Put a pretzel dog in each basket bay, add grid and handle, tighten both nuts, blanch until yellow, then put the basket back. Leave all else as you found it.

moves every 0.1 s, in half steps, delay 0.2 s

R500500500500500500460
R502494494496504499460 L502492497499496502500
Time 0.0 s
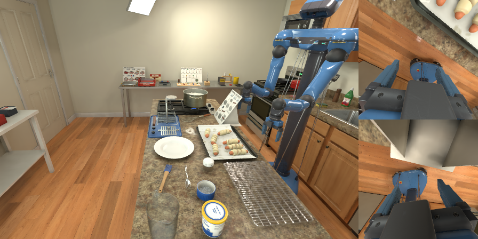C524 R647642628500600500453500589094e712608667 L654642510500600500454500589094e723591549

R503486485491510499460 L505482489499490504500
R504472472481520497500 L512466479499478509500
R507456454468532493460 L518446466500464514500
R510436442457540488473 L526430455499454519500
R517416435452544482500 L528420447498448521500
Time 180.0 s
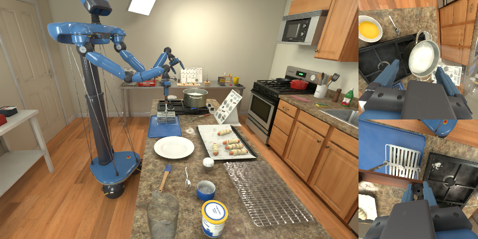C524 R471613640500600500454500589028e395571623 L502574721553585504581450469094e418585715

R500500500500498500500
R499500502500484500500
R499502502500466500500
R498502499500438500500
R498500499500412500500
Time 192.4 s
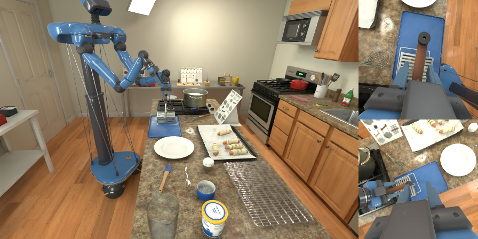C524 R465575590553585492486500401040e383586600 L473617620503586450400500495045e404592685

hold
hold
L499500502500500500468
hold
hold
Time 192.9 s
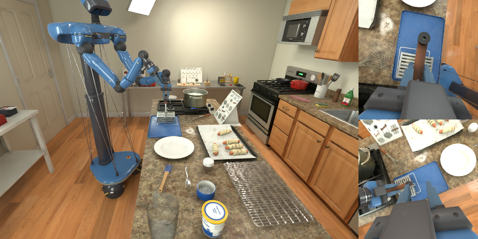C524 R465575590553585492486500401040e383586600 L473617620502587450400500495023e404592685

L499498502
L499488502
L500476500
L501454498
L502438501498498499500
L509428508498492499500
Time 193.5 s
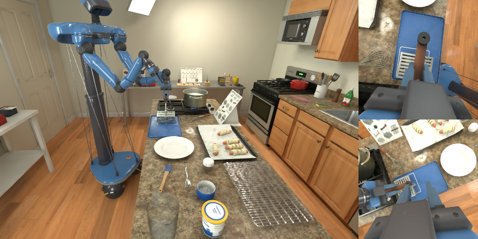C524 R466575590553585492486500401040e383586600 L473615620502587451400499495023e405591685

L520424513497484498500
L532422521498474499500
L543418526498468499500
L549414528499466497500
L548414529499466497500
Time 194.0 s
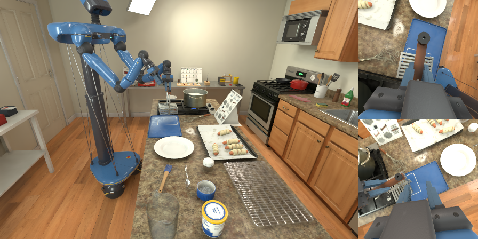C524 R466575590553585492486500401040e383586600 L479596624510587452402499479023e411586683

L548416532498466499500
L548422539498466499500
L549430549499466497500
L548438561499468497500
L546450572498472499500
